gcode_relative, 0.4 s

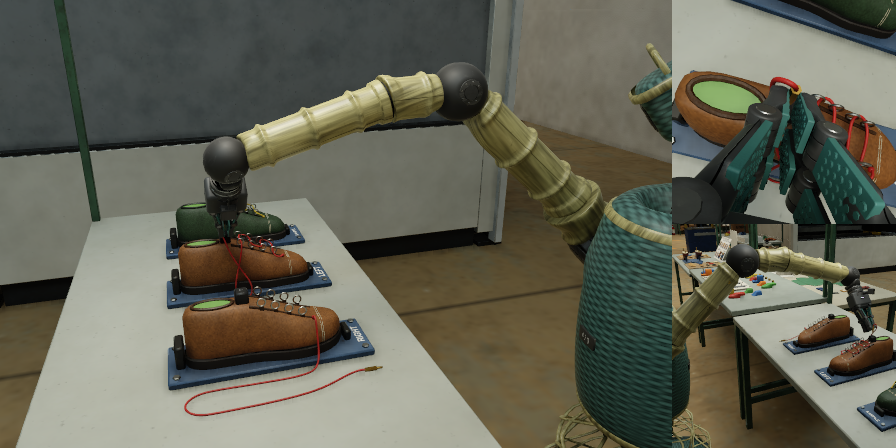R 940 -218 995, 15 -62 -77, -97 -22 -1, 6. Camera 767 969 1426, -6 -94 -35, -100 7 -1

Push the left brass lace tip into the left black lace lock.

G91 G1 X0.6 Y-2.6 Z-9.4 A-0.3 B0.3 C-0.5 S0.0
